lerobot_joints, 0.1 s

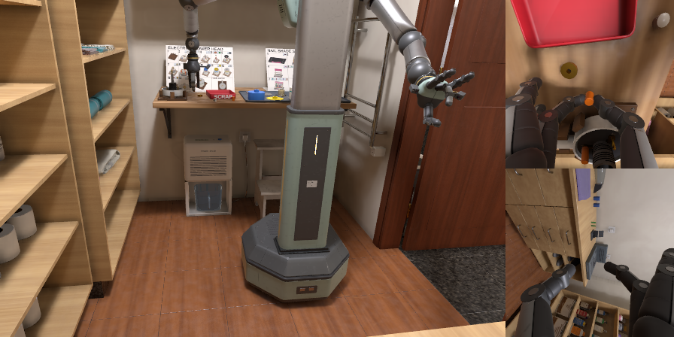R joints -42 24 -126 63 -4 -14 -58, -693 -150 1046, -92 25 -29, -32 -6 95, 44, tips 0 -31 145, 23 102 129, 0 30 147, -23 102 129. L joints 68 60 -95 67 -64 0 95, 507 518 916, -1 0 -100, -100 4 1, 7, tips 0 13 145, 23 -78 145, 0 -12 146, -23 -78 145. Torso joints 916. Base. Camera -1508 470 1220, 92 -14 -37, -14 -99 4
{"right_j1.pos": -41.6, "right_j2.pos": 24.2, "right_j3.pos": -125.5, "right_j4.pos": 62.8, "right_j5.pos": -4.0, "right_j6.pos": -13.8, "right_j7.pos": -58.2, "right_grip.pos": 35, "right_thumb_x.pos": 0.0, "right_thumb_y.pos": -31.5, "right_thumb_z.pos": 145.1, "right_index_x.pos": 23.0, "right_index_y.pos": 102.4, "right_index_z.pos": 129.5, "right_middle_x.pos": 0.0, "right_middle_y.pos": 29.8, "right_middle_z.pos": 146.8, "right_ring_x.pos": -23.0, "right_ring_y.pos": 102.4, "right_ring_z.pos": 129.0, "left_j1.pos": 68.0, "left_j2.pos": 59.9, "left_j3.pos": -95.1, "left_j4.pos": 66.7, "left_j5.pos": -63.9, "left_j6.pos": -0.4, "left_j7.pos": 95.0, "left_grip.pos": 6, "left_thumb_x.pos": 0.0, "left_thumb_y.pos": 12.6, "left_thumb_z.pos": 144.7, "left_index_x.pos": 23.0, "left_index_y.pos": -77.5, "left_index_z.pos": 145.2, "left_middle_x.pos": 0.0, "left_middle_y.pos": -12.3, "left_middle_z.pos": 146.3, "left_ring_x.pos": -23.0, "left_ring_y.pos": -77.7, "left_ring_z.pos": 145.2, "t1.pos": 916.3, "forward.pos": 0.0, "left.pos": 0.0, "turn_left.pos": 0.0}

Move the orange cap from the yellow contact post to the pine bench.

{"right_j1.pos": -41.7, "right_j2.pos": 24.2, "right_j3.pos": -125.5, "right_j4.pos": 62.7, "right_j5.pos": -4.0, "right_j6.pos": -13.8, "right_j7.pos": -58.2, "right_grip.pos": 35, "right_thumb_x.pos": 0.0, "right_thumb_y.pos": -32.4, "right_thumb_z.pos": 144.7, "right_index_x.pos": 23.0, "right_index_y.pos": 102.3, "right_index_z.pos": 129.5, "right_middle_x.pos": 0.0, "right_middle_y.pos": 29.6, "right_middle_z.pos": 146.2, "right_ring_x.pos": -23.0, "right_ring_y.pos": 101.9, "right_ring_z.pos": 129.5, "left_j1.pos": 66.6, "left_j2.pos": 58.7, "left_j3.pos": -94.8, "left_j4.pos": 64.9, "left_j5.pos": -62.8, "left_j6.pos": -0.3, "left_j7.pos": 96.5, "left_grip.pos": 0, "left_thumb_x.pos": 0.0, "left_thumb_y.pos": 1.6, "left_thumb_z.pos": 139.7, "left_index_x.pos": 23.0, "left_index_y.pos": -77.6, "left_index_z.pos": 145.1, "left_middle_x.pos": 0.0, "left_middle_y.pos": 4.7, "left_middle_z.pos": 138.3, "left_ring_x.pos": -23.0, "left_ring_y.pos": -78.2, "left_ring_z.pos": 144.9, "t1.pos": 916.4, "forward.pos": -0.1, "left.pos": 0.0, "turn_left.pos": 0.0}
